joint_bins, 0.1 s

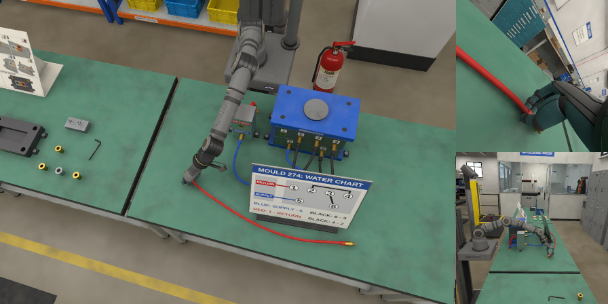R joints -12 64 -27 52 -12 38 44, 693 -90 15, -3 -19 -98, 83 -55 8, 9, tips 14 26 104, 20 46 105, 4 49 106. Torso joints 529. Base. Camera 1055 246 1268, -38 -17 -91, -26 96 -7

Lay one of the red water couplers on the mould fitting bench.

134 118 131 141 128 120 117 0 128 128 128 128 128 128 128 128 128 128 128 128 128
